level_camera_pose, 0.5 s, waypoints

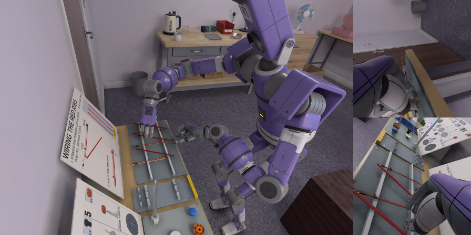R -86 654 736, -9 100 -1, -4 -2 -100, 17, tips 15 31 124, 24 62 126, 6 63 126, -10 40 66. L 44 687 740, -82 53 -20, 23 0 -97, 0, tips 15 -35 124, 16 -54 126, 6 -44 71, -10 -40 62. Base. Camera 710, 4 60 80, 100 -7 0
R478664434491600499496498400017t500500500i500500500m500500500r500500500 L511672435418553480523500403000t500500500i500500500m500500500r500500500 B500500500

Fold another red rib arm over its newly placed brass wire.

R484671438499600500485500401017t500499500r500500499 L518662427429567479528500404006t500504500i499493500m500500503r500500503
